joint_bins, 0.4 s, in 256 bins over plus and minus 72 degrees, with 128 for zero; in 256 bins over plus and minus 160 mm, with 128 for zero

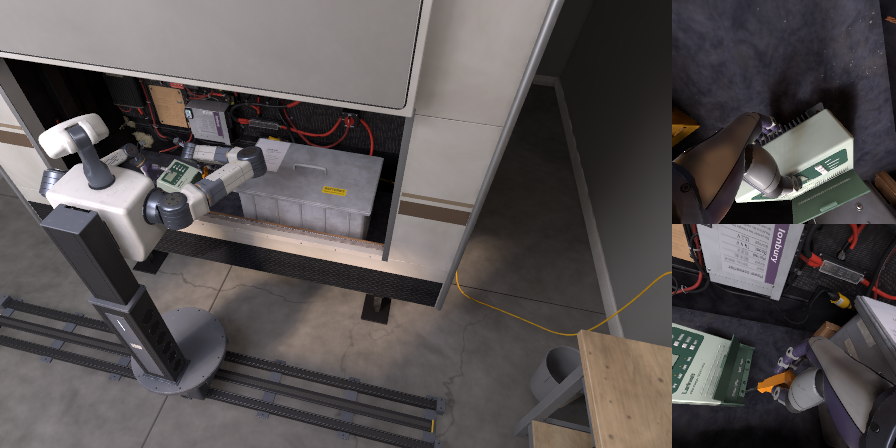R joints 89 26 -103 107 -132 73 -64, 559 -21 249, 2 28 -96, 94 -33 -8, 17, tips 15 30 124, 24 60 125, 6 63 125, -10 43 56, -22 42 51. L joints 40 38 -44 59 89 -70 95, 614 237 97, 13 -95 -28, -2 -29 96, 66, tips 15 -7 124, 21 -88 125, 4 -88 125, -13 -88 122, -27 -96 107. Torso joints 727. Base. Camera -727 -955 1536, 65 16 -74, 26 -97 2

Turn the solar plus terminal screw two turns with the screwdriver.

127 128 127 128 126 125 126 6 128 128 128 128 128 128 128 128 128 128 128 128 128 128 128 128 128 128 128 128 128 128 136 128 128 128 128 128 128 128 128 128 128 128 128 128 128 128 128 128 128 128
